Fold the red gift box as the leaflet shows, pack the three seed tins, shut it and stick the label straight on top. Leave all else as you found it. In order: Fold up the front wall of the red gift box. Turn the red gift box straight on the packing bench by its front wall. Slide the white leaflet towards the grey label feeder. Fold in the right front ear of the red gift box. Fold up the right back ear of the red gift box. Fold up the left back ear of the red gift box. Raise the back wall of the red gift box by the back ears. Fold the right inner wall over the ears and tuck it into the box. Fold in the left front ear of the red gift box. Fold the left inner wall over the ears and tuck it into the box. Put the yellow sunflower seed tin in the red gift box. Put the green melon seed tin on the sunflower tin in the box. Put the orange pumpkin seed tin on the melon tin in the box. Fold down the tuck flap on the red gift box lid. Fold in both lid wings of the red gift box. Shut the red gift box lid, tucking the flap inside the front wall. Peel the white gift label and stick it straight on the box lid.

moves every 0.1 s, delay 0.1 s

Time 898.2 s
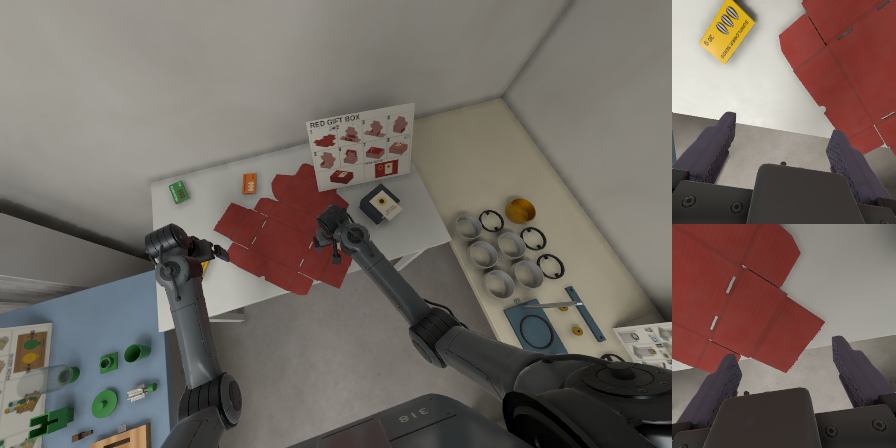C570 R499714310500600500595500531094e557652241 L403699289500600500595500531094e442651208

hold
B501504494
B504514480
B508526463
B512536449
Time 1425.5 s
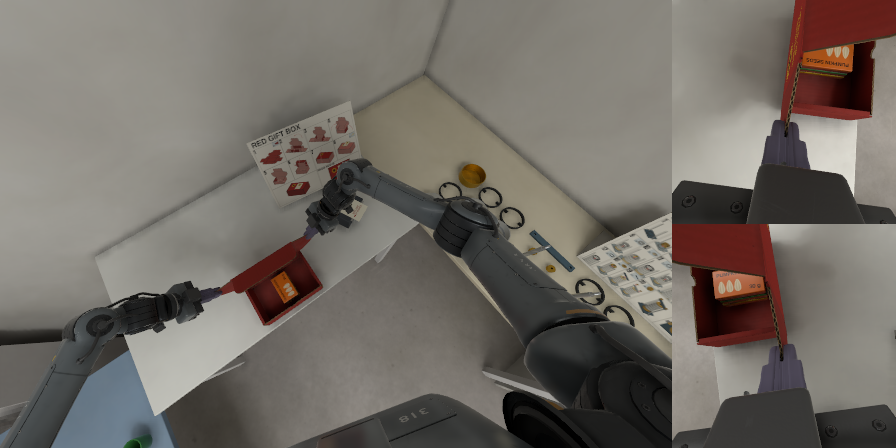C570 R477704314453584472442495582002e565621291 L411704268543584534555505417002e384618176

R503500494499514500500 L506500495501485499500
R504501490499517501500 L509501492500483499500
R503501491500518501500 L509501493500483499500
R501501491500518502500 L509500494501482499500
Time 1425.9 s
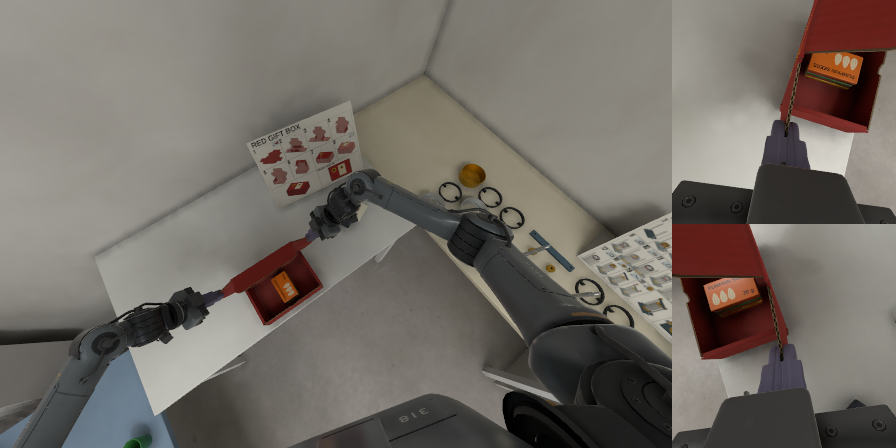C570 R479704312449583480457495590002e574626287 L413704266536584541569505428002e385617169

R501501490500517502500 L510501494502482499500
R501501489501517502500 L510501495502482499500
R501501489501518503500 L511501496503482499500
R500502489501518503500 L511501496503482499500
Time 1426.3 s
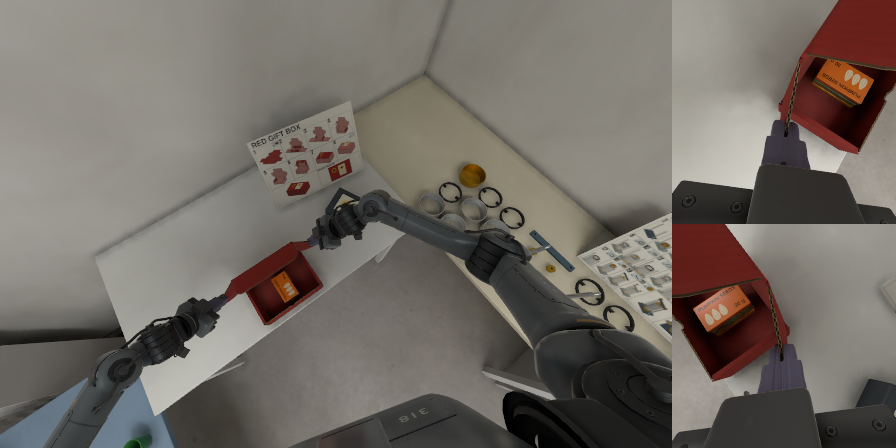C570 R480704308443582498487494599002e585633279 L417704263522582552588506453002e388617159

R499502489501517503500 L511501496503482499500
R499501489500517502500 L511501498502483499500
R498501489500517502500 L511500499502483498500
R496501490499517502500 L510500499502482498500
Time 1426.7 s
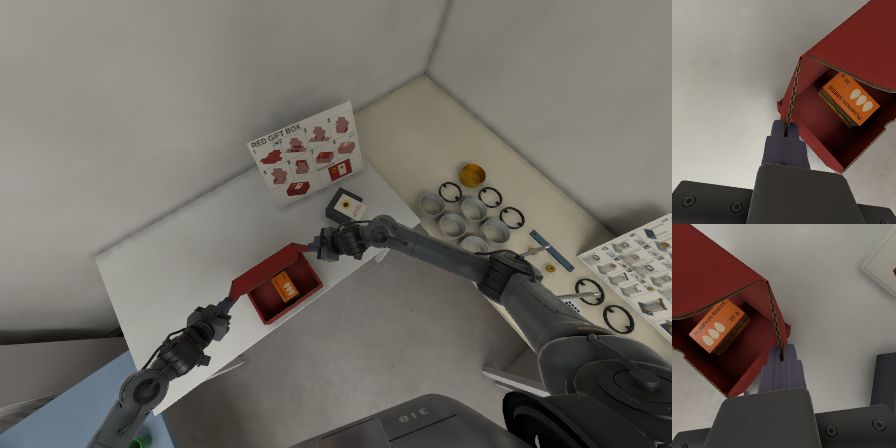C570 R481705303442580514514493599002e592638269 L421705261507580559597507479002e395621151

R496501490499517502500 L510500500501482498500
R495501491499518501500 L510500502501483498500
R495501491499517501500 L510500502501483498500
R494501492499517502500 L510500502501483498500
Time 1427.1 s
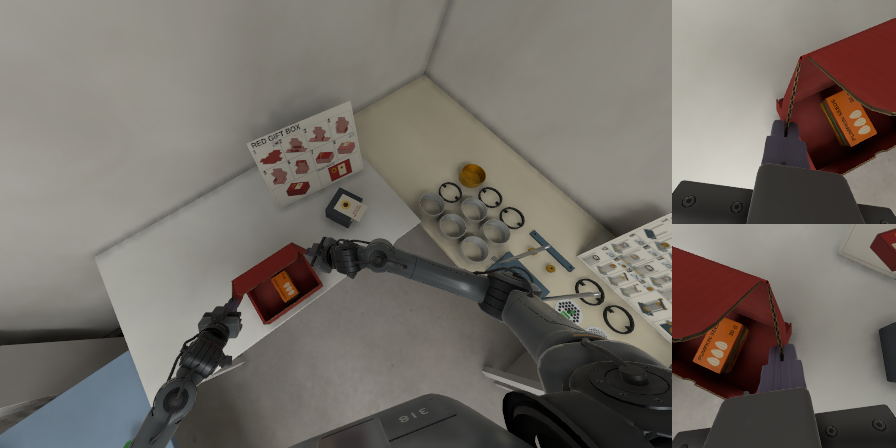C570 R479705300446579529541495591002e593643261 L424705261492580560600505507002e405628146

R494501492499517502500 L510500502502482498500
R494501492499517502500e491506493 L510500502502482498500
R494502491500517502500 L510501503502483499500
R495503491501517503500 L510502503504483499500
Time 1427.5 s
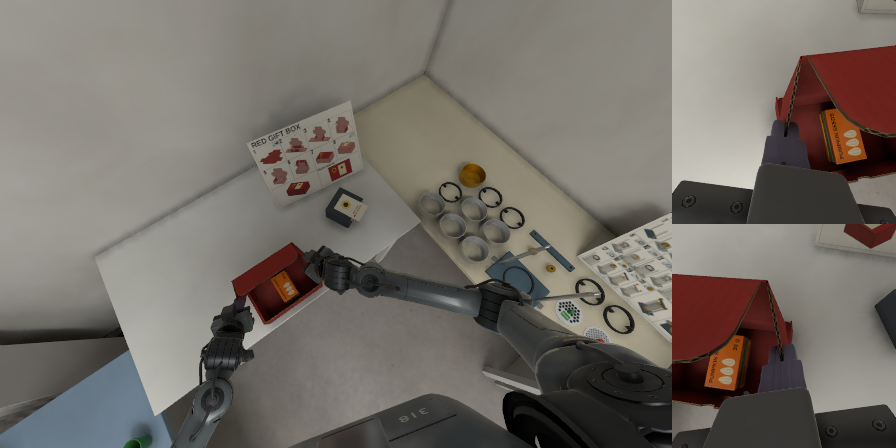C570 R477705296454579541564498577002e591646255 L428705261477579557594503534002e418636146

R495504490502516505500 L511503501506483500500
R496505490503516506500 L511504500507484501500
R497506490505515506500 L511505500508485502500
R499508490508511507500 L510507497510489504500
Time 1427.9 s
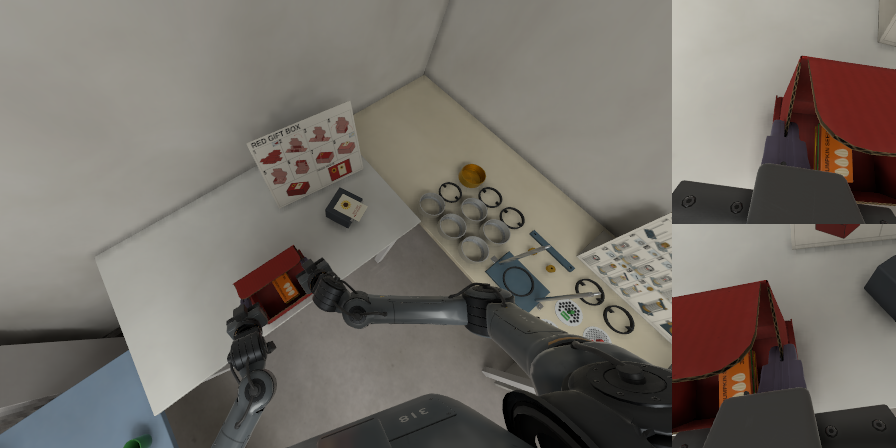C570 R476706292461573555582501558002e584648254 L433707262461574556583500556002e434644150

R502510489510507509500 L509509494512493506500
R505513489512503509500 L508512491514497507500
R506515490514501509500e495504488 L507513490515500509500
R506516492516500510500e493505487 L506514491515501510500
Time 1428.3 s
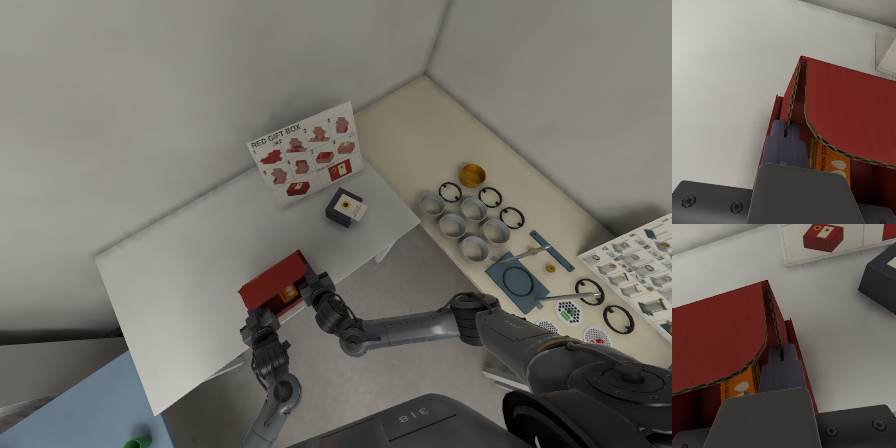C570 R477711288457558569586504550002e580650250 L436711259449557564577497564002e444646150

R507516492516499509500e489506483 L506515492515501510500
R507516494516498508500 L504515493514502510500
R506517495516497507500 L503515492513503511500
R506517497516496506500 L501516493512504511500
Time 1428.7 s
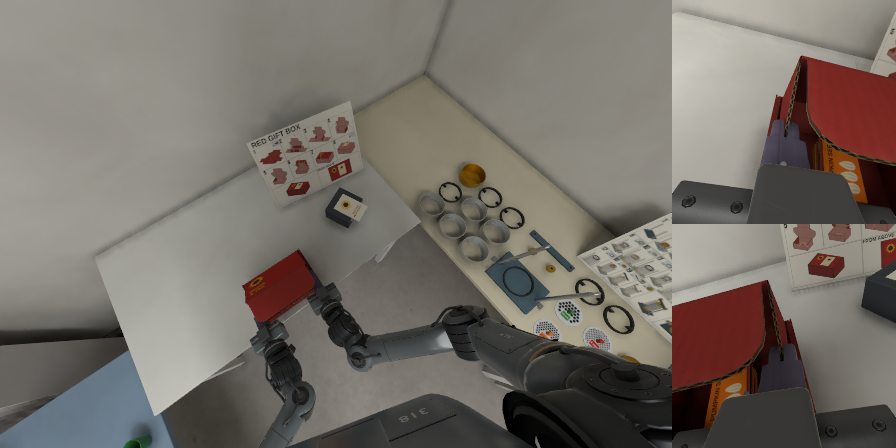C570 R479717285449536578585504553002e575652243 L438717256443535574579497561002e449648152

R506515498515496504522 L501514494510505511522
R503509499509498502500 L500508496505504507500
hold
hold
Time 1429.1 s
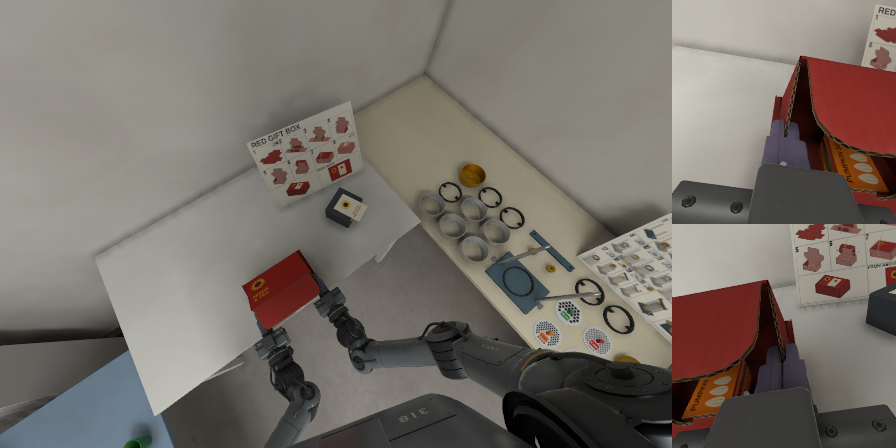C570 R481722284442515580581499559013e566654235 L438722254444515582583502556002e456651160

hold
hold
R502500498 L502500498
R508498489 L508498489
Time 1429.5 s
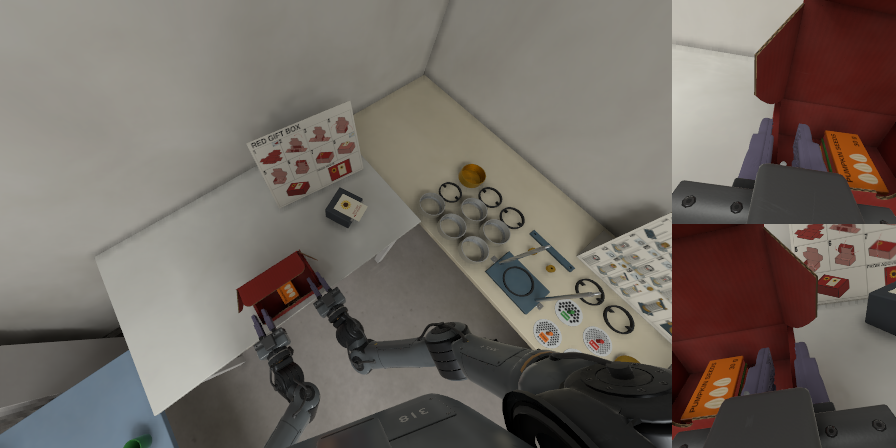C570 R481722284443515581581499558024e565654234 L438722253444516582583502556024e455651159

R515496480500499500500 L514496479
R518495477500498499500 L514496475500500499500
R518494483500496498503 L509496478500500498503
R516492494499492497500 L499496483498501496500
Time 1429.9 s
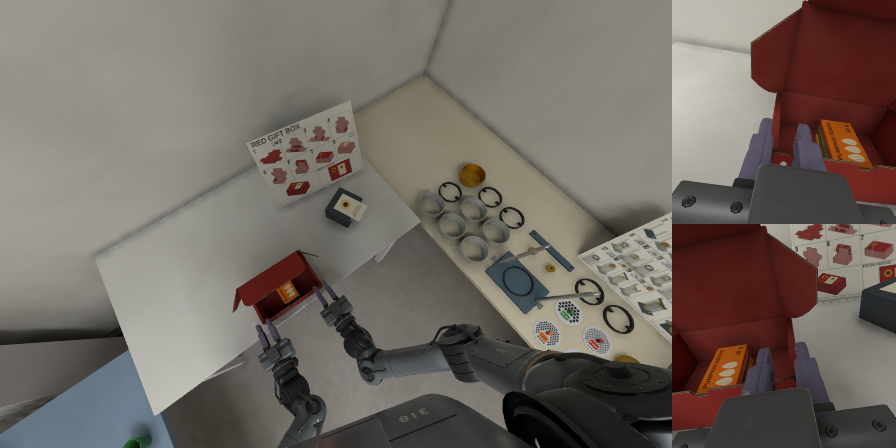C570 R488721276441516579580498560024e573654234 L444721245445517582583501556024e457649154

R517490502498489496500 L491497487497501494500
R517489508497486494500 L485497489496501492500e471490482
R517489512497484493500 L482498491496501491500
R516488514497483493500 L480498492496502491500
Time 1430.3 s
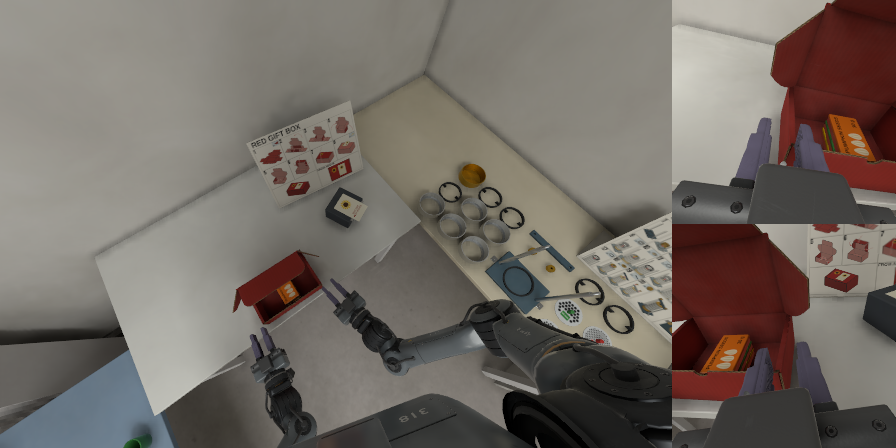C570 R495716277430524567568495573027e590649246 L439720239448526581583495555027e449645146

R515488512496482493505 L480498493495502491504
R511488510496482493500 L483498495495501492500
R506488509497482493505 L485498499496501493500
R500488507497482493500e514467534 L487499503497501493500
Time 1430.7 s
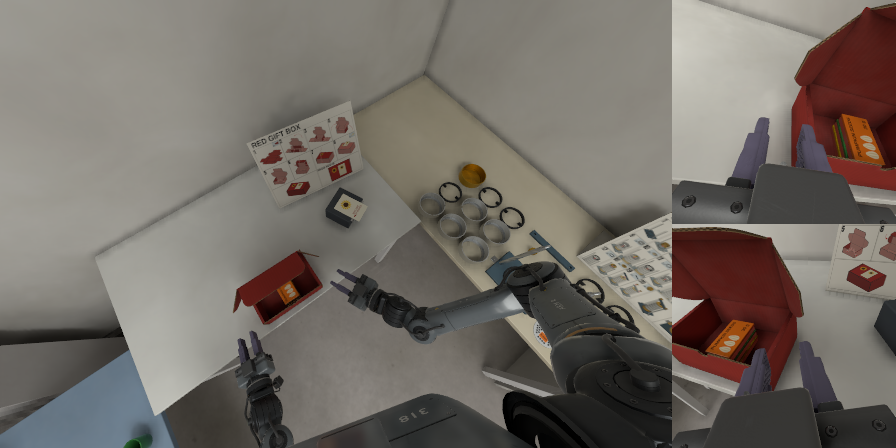C570 R501711282418535546546493588037e607635264 L432719236454538580583488554031e436639139

R495489505496483493505e508469532 L488500505497501493505
R492489504496483493500 L491501508497501494500
R490489502496482493504 L492501509497501494500
R490488503496482493500 L492500509497501494500
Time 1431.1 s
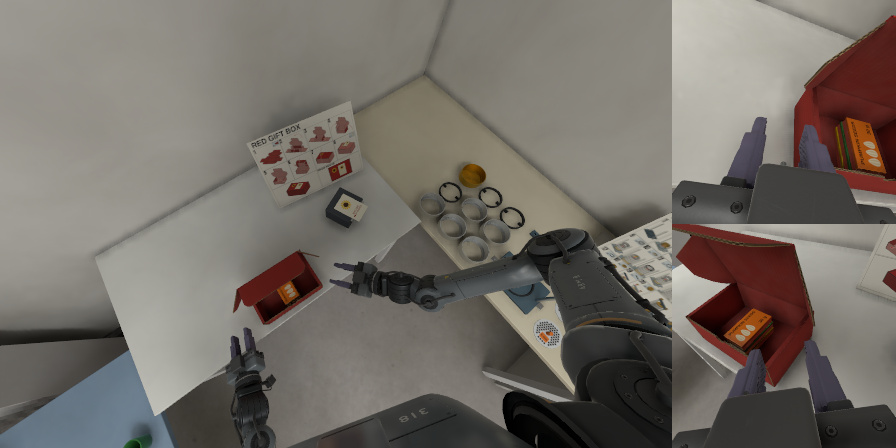C570 R499706284414546522521494597046e611622277 L427719239459546579583482553036e428636138

R490488503496483493505 L491500509497501494505
R490488502496483493500 L492501509497501494500
R491488503496482493505 L492501509496501494500
R491488503496482492500e482476525 L492500510496501494500
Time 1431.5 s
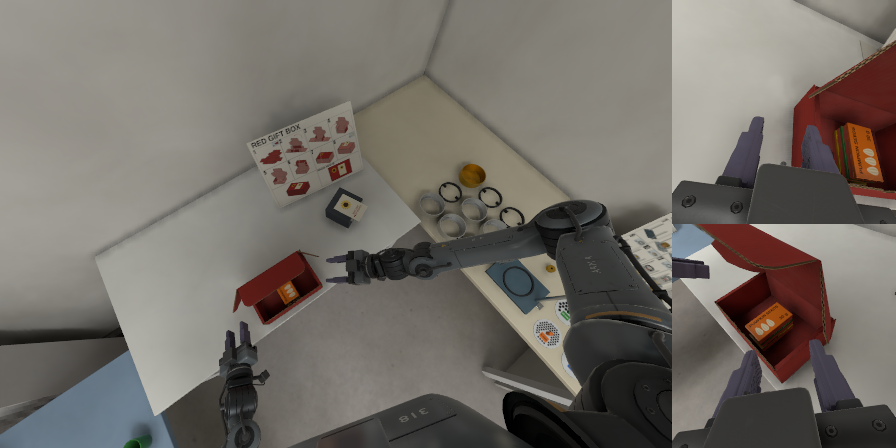C570 R495701284417556497495498600056e609611287 L423719243465553577581477553041e422634139

R491488503496483492505e478477524 L492500510497501494504
R492488504496483492500e476478522 L492500509497501494500
R492488504496483493504e474479520 L492501508497501494503
R492487503497483493500 L492501509497501494500
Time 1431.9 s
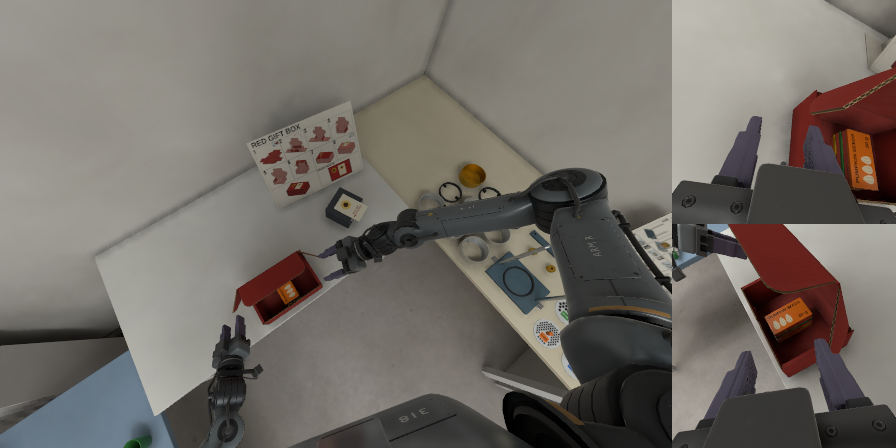C570 R492695286428564473470506595065e601601297 L420719247471560575580472553048e415631141

R492487503497483493505 L492500509497501494500
R493487504496483492500 L492500509497501494500
R493488503496484493500 L493500509497501494500
R496492502498490496500 L495500506
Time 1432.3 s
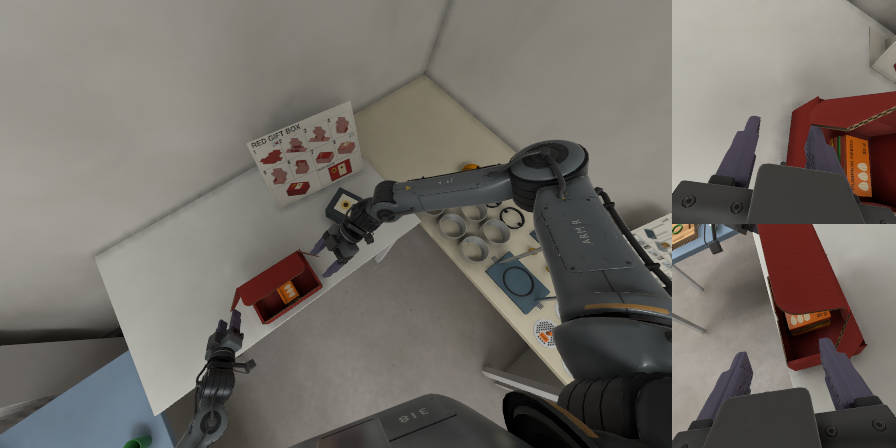C570 R489689287444569454448515584070e587593304 L416719251478565573578467554048e409629143

L499500502499501499503
L501501499
hold
R499500501500500500500
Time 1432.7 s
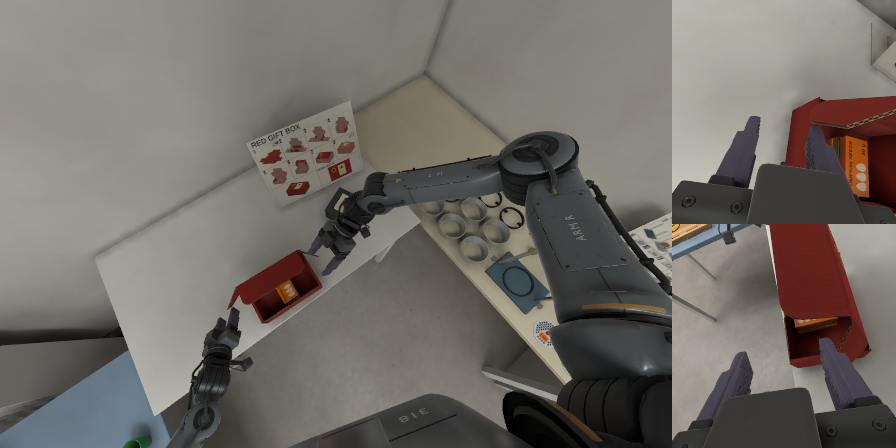C570 R488688287449570450444517581070e582590306 L415719252480567572577466553048e407628144

hold
hold
hold
R504504503503507500495 L502494496500503502500
R508508506506514501489 L505487492499507504497
